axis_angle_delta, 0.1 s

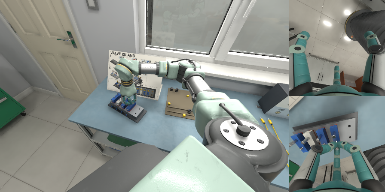R 496 -254 876, 1 0 -100, -92 39 -1, 0, tips 0 -7 146, 6 4 147, -8 5 146. L 310 330 1097, 0 0 -100, 0 -100 0, 142, tips 0 82 147, 71 -41 147, -71 -41 147. Base. Head -38 46. Camera 89 -49 1392, 55 -43 -72, -61 -79 0

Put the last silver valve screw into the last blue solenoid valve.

right position: -0.1 0.1 0.0; thumb: -0.1 0.3 -0.1; index: -0.5 -0.2 -0.2; middle: 0.5 -0.3 -0.3
left position: 0.0 0.0 0.0
base: 0.0 0.0 0.0
